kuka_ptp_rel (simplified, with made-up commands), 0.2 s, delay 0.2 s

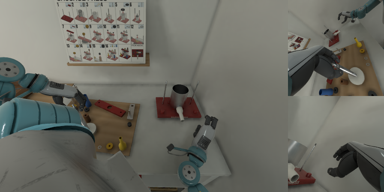R joints 26 -1 -66 84 -84 -57 111, 507 102 115, 86 32 -39, 46 -16 87, 40, tips 15 19 124, 21 74 125, 4 74 125. L joints -43 24 94 129 100 -103 -40, 118 490 185, 0 0 -100, -94 34 0, 25, tips 15 -27 124, 24 -67 125, 6 -66 126. Torso joints 346. Base. Head 47 42. Camera 111 61 548, 50 54 -67, 74 -68 0

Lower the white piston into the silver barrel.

R: GRIP(40.2)
L: PTP_REL {A1 0.09, A2 -0.12, A3 -0.10, A4 -0.05, A5 -0.12, A6 -0.01, A7 -0.17}
L: GRIP(10.3)
L: SET_thumb({thumb_x 0.8, thumb_y -3.8, thumb_z -0.7})
L: SET_index({index_x -0.9, index_y -2.8, index_z 0.2})
L: SET_middle({middle_x 0.0, middle_y 2.5, middle_z -0.9})
